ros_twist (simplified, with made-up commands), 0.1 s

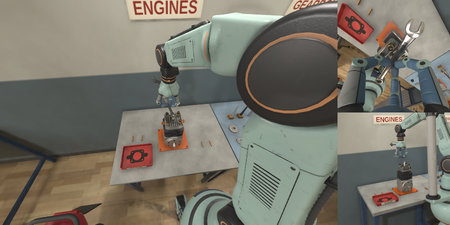R 447 141 322, -1 -1 -100, 22 -98 1, 7, tips 0 -16 135, 6 7 135, -6 7 135. Base. Head -8 50. Camera 47 199 744, 64 -9 -77, -14 -99 0

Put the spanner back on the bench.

twist: {linear: {x: 0.241, y: -0.048, z: -0.001}, angular: {x: -0.05, y: 0.00, z: 1.03}}
gripper: {position: 0.000}
thumb: {thumb_x: 0.000, thumb_y: 0.000, thumb_z: 0.000}
index: {index_x: 0.000, index_y: 0.000, index_z: 0.000}
middle: {middle_x: 0.000, middle_y: 0.000, middle_z: 0.000}
cmd_vel: {linear: {x: 0.000, y: 0.000}, angular: {z: 0.00}}
head: {pan: 0.00, tilt: 0.00}
